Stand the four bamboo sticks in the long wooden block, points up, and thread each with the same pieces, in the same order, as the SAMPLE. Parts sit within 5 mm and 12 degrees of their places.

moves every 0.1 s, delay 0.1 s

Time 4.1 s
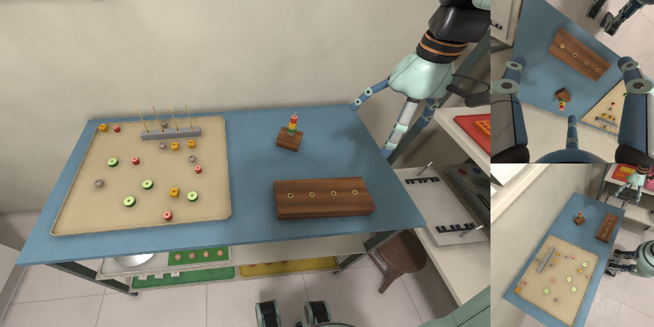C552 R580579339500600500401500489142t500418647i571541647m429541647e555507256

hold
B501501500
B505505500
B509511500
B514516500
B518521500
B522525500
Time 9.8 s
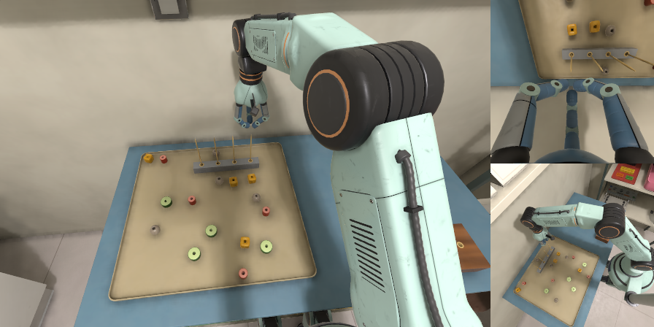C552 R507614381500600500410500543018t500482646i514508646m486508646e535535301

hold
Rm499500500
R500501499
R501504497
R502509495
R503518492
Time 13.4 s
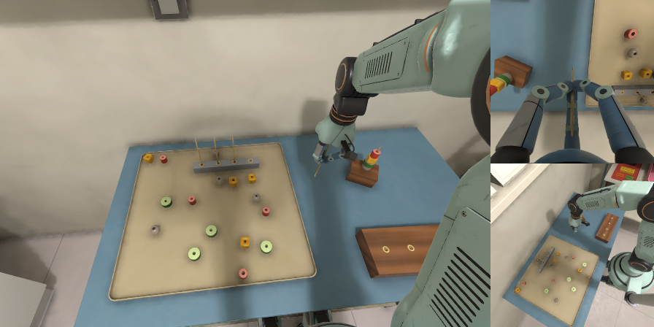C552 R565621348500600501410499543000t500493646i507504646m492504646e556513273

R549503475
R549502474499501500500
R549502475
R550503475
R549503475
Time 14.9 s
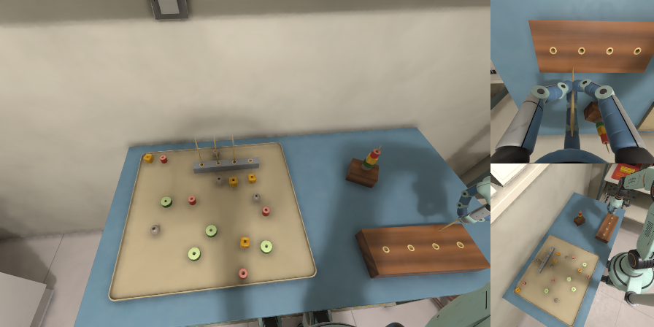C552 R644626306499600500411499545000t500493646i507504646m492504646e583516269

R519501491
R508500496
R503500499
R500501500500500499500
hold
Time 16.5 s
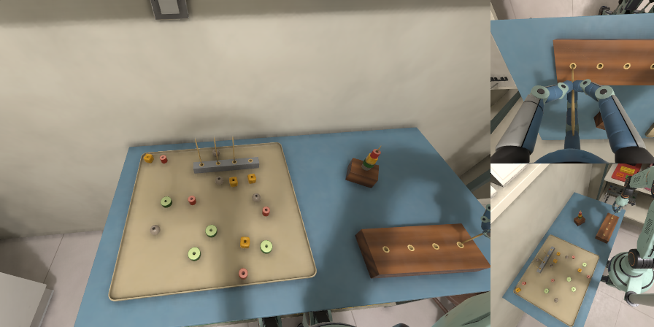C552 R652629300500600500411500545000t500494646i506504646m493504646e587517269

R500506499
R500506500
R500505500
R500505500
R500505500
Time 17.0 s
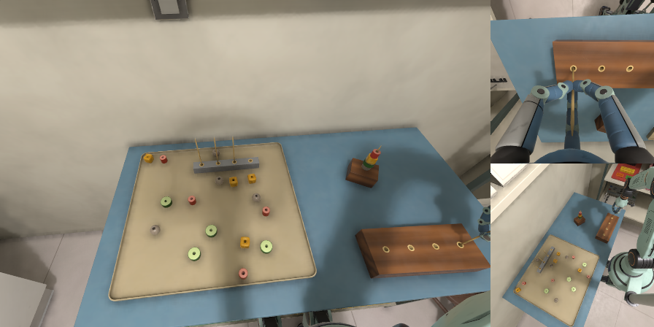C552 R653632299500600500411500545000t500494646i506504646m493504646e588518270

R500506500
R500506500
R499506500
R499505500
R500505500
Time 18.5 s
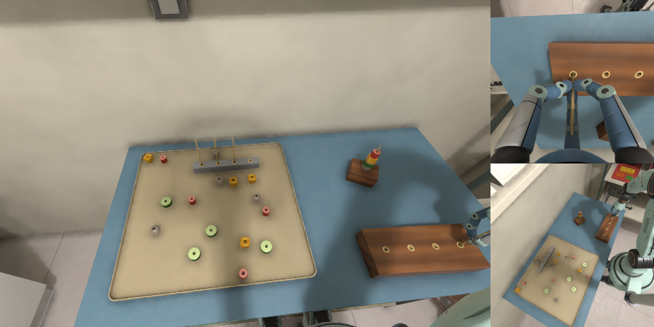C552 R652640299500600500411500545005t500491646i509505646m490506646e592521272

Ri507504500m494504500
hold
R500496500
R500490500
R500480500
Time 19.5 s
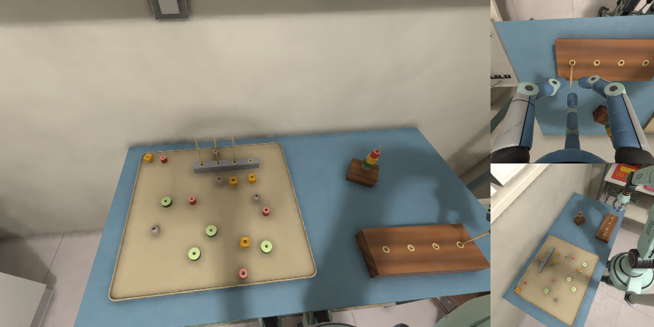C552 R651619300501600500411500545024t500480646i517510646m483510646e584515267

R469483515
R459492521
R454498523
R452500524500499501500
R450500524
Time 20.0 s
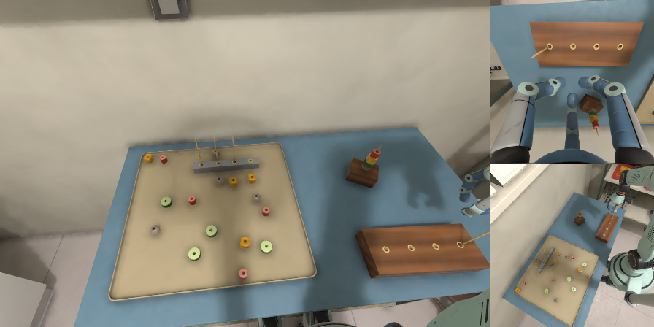C552 R629613311501600500411501545024t500480646i517510646m483510646e568510263

R451500524
R451500524
R450501524
R450501525
R451501525500499501500
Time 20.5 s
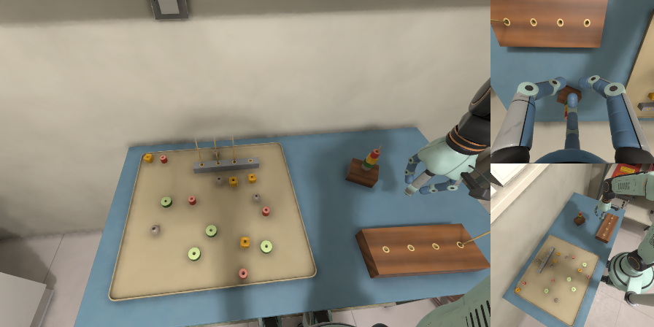C552 R604613323501600500410501544024t500480646i517510646m483510646e561509261

R451500525
R451500524
R451500524
R451500525
R450501525501499501500
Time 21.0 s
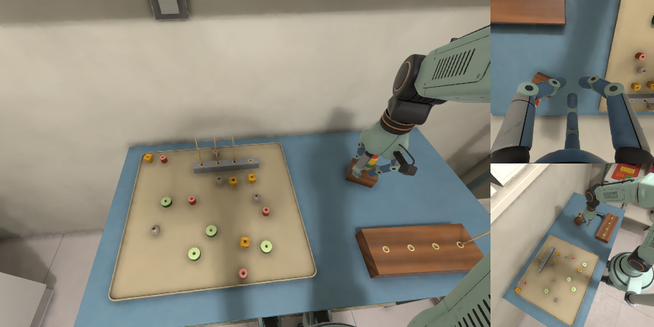C552 R575613338501600499410501544024t500480646i517510646m483510646e556509264

R450501525
R451501525
R450501525
R450501526
R451501525500499501500
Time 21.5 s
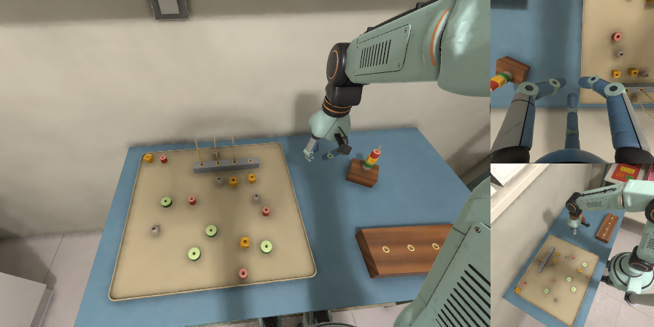C552 R548613351501600500410501543024t500480646i517510646m483510646e552513273

R450501525
R450501525
R450501525
R451501525
R451501525
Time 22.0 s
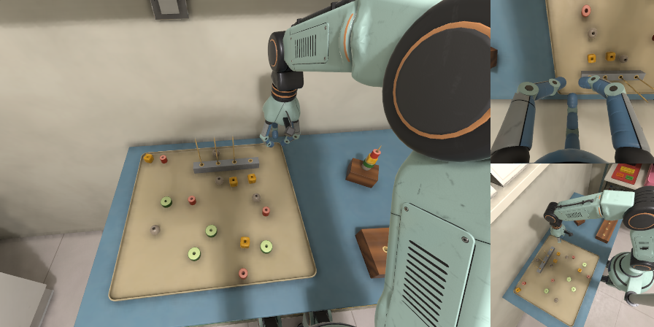C552 R523613363501600499409501542024t500480646i517510646m483510646e545519284

R451501525501499501500
R452501524
R456501522
R465500517
R476500512
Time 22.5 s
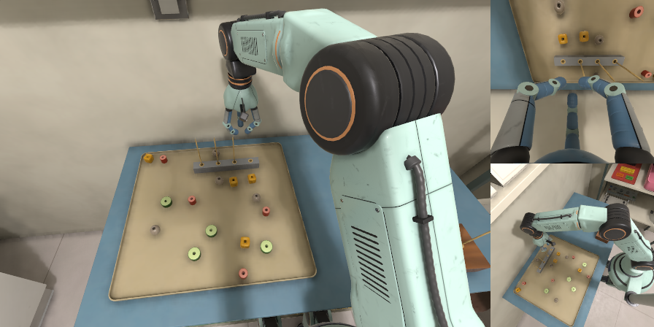C552 R499613376500600500409500542024t500480646i517510646m483510646e533532297

R488500507
R495500502
hold
R500500500
hold
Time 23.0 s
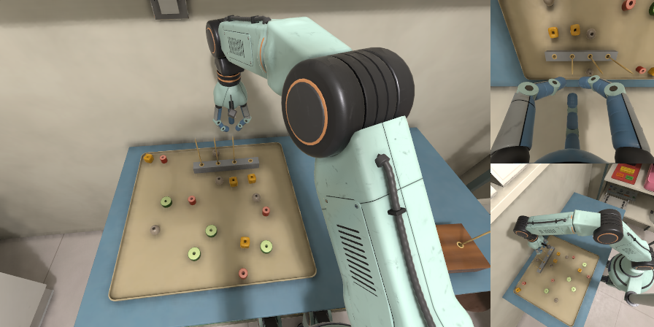C552 R494613378500600500409500542024t500480646i517510646m483510646e529537300

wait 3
R501505499
R501512497
R501521496
R500527495t500504500i496498500m504497500
R500531497t500502499i497498498m503498498
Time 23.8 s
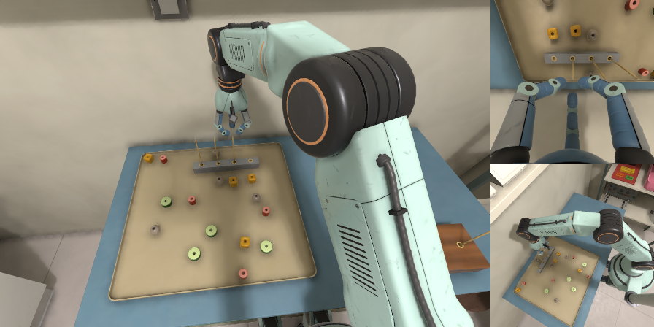C552 R494620377500600500409500542024t500481646i517510646m483510646e529537300

R500532499t500504500i497498500m503498500
R500532500t500502500i497498499m503498499
R500530500t500503501i498499501m502499501
R500522500500500500500t500504501i497498501m503498501
R500515499i497498501m503498501
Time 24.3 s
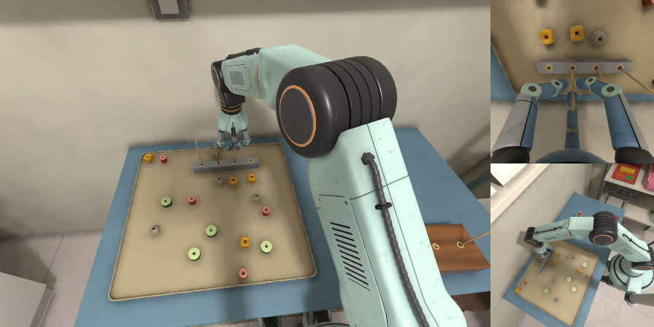C552 R494637376500600500409500542014t500485646i513508646m487508646e527542304

R500507499t500505500i496498500m504498500
R500502500t500506500i495497500m505497500
Rt500506500i495497500m505497500
Rt500506500i496497500m505497500
Rt500502499i498499499m502499499
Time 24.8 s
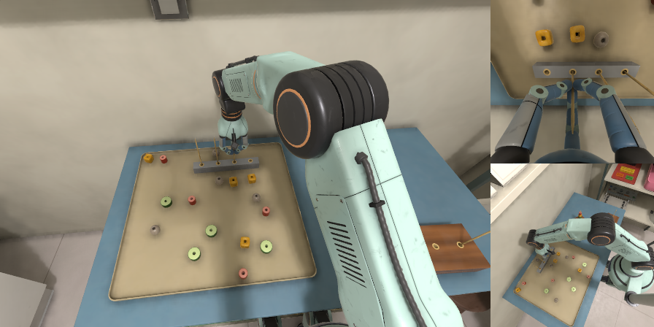C552 R494640376500600500409500542002t500492647i508505647m492505647e527542304

Rt500504497i495497496m505497496
hold
Ri495497497m505497497
hold
hold
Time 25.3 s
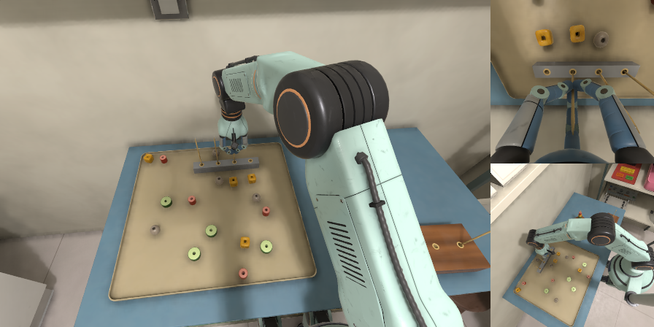C552 R494640376500600500409500542000t500493646i507504646m493504646e527542304

R500494500t500506497i492495495m508496495
R500486500t500507496i490495494m510495494
R500474500
R501464500
R505462497
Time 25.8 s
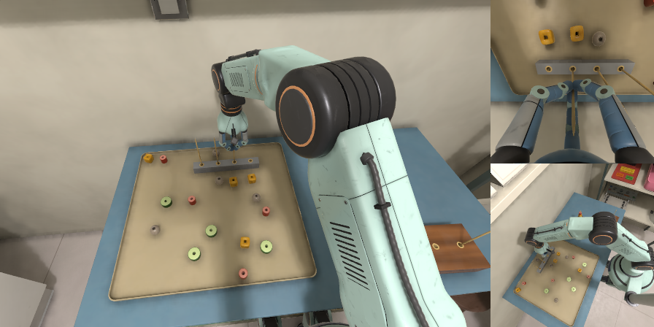C552 R494631376500600500409500542000t500494646i507504646m493504646e528539301

R512465494
R524476488
R534487482
R542495478
R546500476
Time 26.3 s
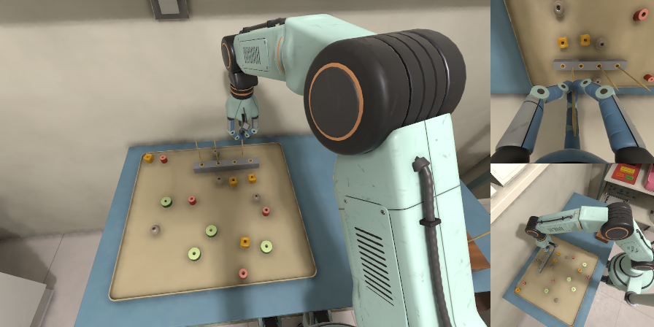C552 R504618371500600500409500542000t500494646i507504646m493504646e535529294

R548502475
R548502474499501499500
R548501474
R547501475
R547502475500501500500
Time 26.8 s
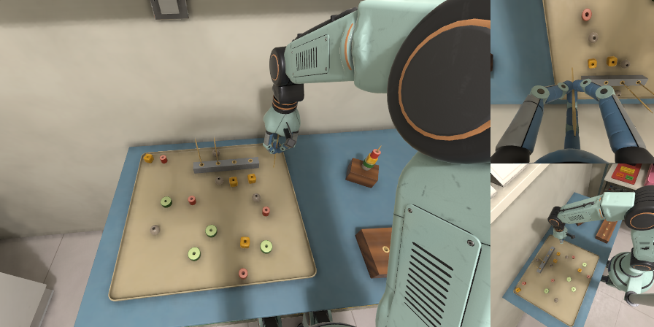C552 R532619356500600500409500542000t500494646i507504646m493504646e548516279

R547502475
R547501475
R547501475
R548502475
R548502475
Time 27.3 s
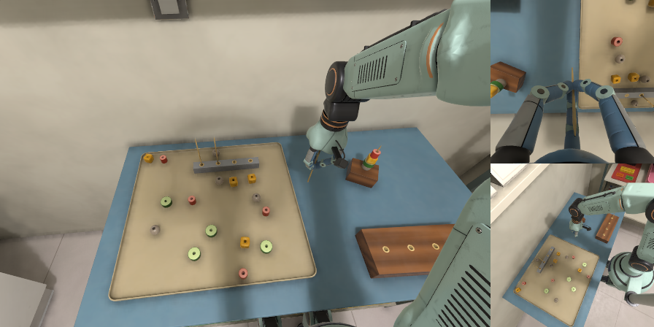C552 R558620342499600501410499543000t500494646i507504646m493504646e555511268

R548502475499501499500
R548502475
R548501475
R548501475
R547502476
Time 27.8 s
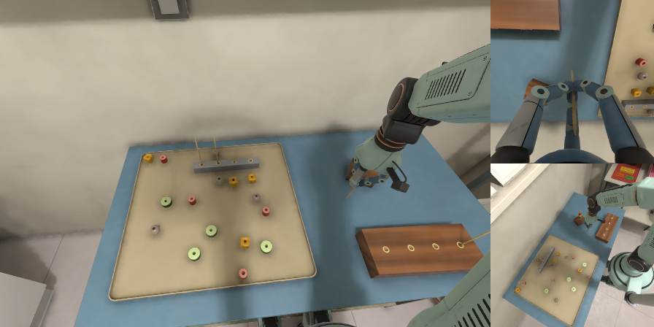C552 R581621329499600500410499544000t500494646i507504646m493504646e557509262

R547502476500501499500t500506497i490495494m511496494
R548502475
R549502475
R548502476
R548502475
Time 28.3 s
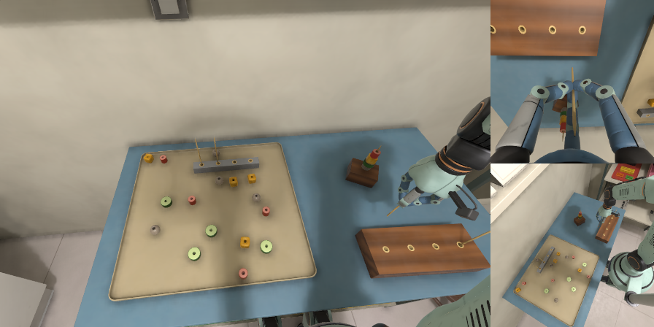C552 R607622316499600501410499545000t500494646i507504646m493504646e562509261

R546502476499501499500
R542503479
R536504482
R528505487
R517508492
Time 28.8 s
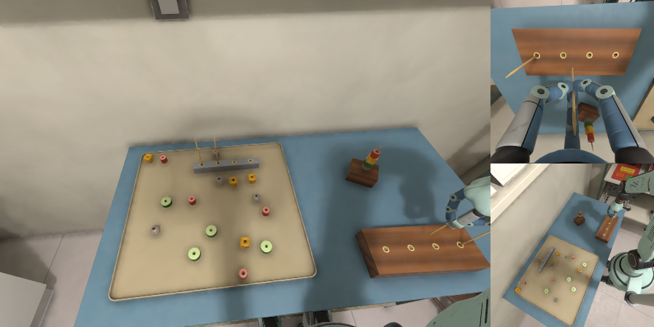C552 R631624302499600500411499545000t500494646i507504646m493504646e573511264

R507509497
R501506500
hold
R500500500500500499500
hold
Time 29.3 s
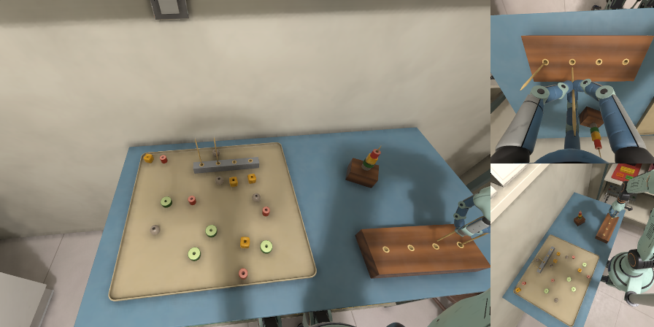C552 R634626301500600500411500545000t500494646i507504646m493504646e575512265

hold
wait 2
R500501499
R500502498
R500503497
R500504496
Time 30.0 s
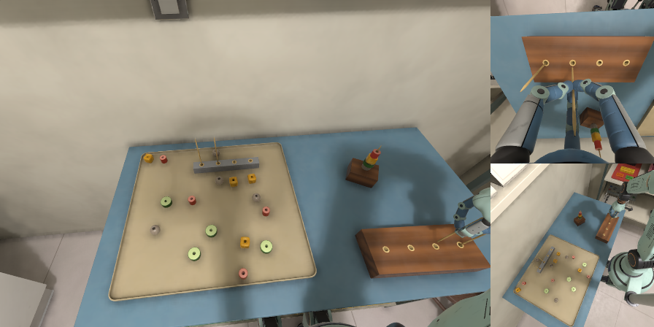C552 R634627300500600500411500545000t500494646i507504646m493504646e575512265

R500504496
R500504496
R500504497
R500505498
R500505499
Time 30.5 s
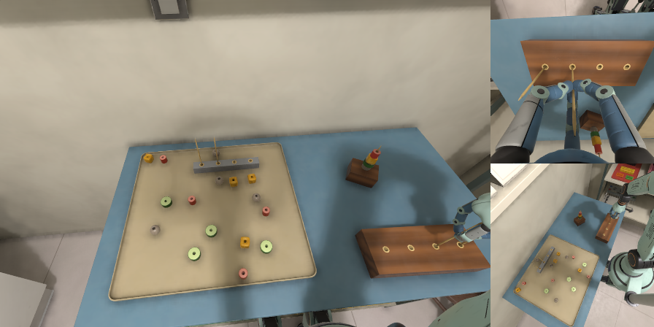C552 R634630298500600500411500545000t500494646i507504646m493504646e576512265

R500506500
R500506500
R500506500
R500506500
R500506500i489496494
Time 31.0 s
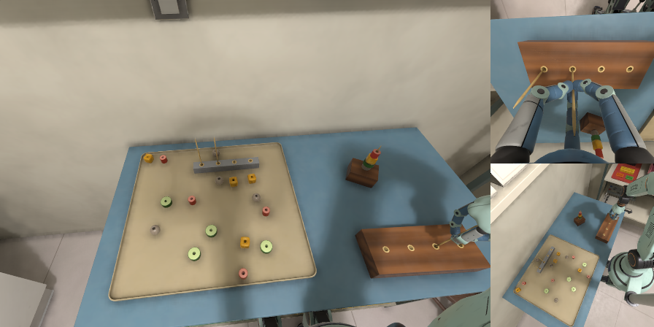C552 R635632298500600500411500545000t500494646i507504646m493504646e577513266

R500505500
R500505500
R500506500
R500506500
R500505500
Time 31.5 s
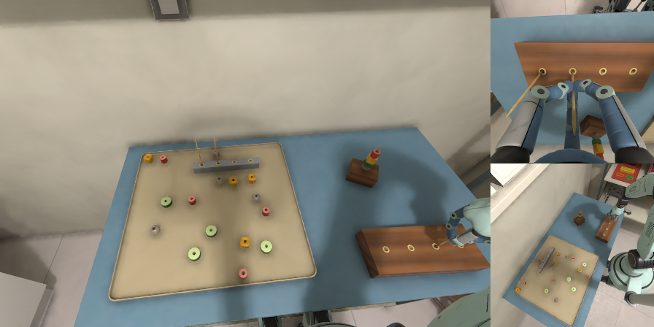C552 R635636298500600500411500545000t500494646i507505646m493504646e579514268

R500505500
R500506500
R500506500
R500505500t500503499i495497497m506498497
R500505500t500499500i499500500m501500500
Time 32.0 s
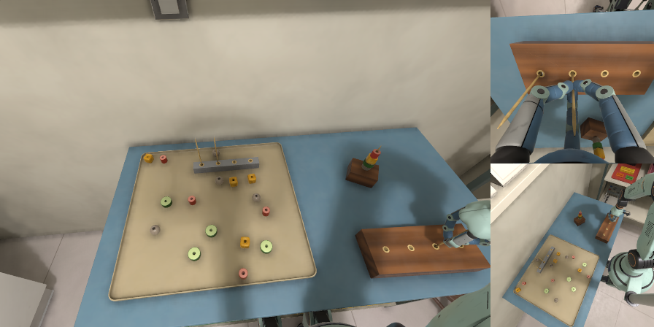C552 R635639298500600500411500545000t500494646i507505646m493504646e580515269

Rt500498500i502501500m498501500
R500502500t500496500i503502500m496502500
Rt500489500i509505500m491505500
R500500500t500489500i510506500m490506500
Ri507504500m493504500
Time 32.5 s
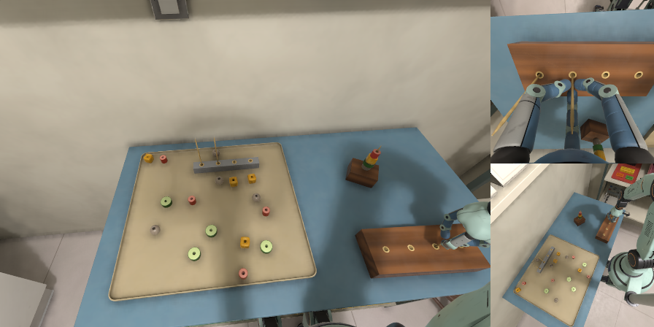C552 R635640298500600500411500545017t500484646i514509646m486508646e581515269

hold
R500496500
R500490500
R500481500
R500469500
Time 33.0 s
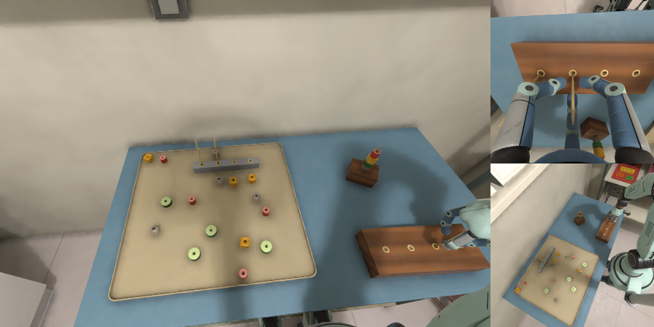C552 R634635298500600500411500545024t500481646i517510646m482510646e578514267

R500461501
R498458501
R492463504
R482470509
R470481516
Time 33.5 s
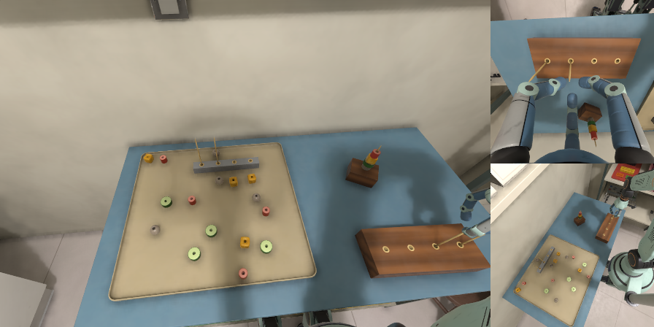C552 R632617300501600500411501545024t500481646i517510646m482510646e569510261

R460492521
R454498523
R452500524500499501500
R451500524
R451501524
